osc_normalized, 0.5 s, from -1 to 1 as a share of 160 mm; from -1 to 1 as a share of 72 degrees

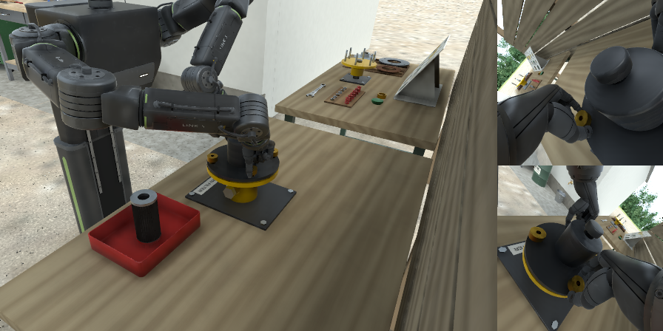R 567 -53 137, -1 0 -100, -27 96 0, 14, tips 13 21 104, 12 59 105, 5 36 62, -8 34 55, -18 33 50. L 451 61 136, 0 0 -100, -54 -84 0, 13, tips 12 -21 104, 13 -58 105, 6 -36 62, -8 -34 56, -18 -33 50. Base. Camera 906 -682 572, -42 75 -51, 86 51 4

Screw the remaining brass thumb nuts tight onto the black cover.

[-0.003, 0.001, -0.002, -0.008, 0.000, -0.737, 1.00, 0.005, 0.095, -0.024, 0.016, -0.121, -0.032, 0.000, 0.003, -0.023, 0.000, 0.003, -0.014, 0.001, 0.002, -0.014, -0.002, 0.001, 0.004, 0.001, 0.001, -0.734, 1.00, 0.008, -0.091, -0.028, 0.017, 0.091, -0.029, 0.000, 0.000, -0.025, 0.000, 0.001, -0.017, 0.006, 0.000, -0.016, 0.000, 0.000, 0.000]
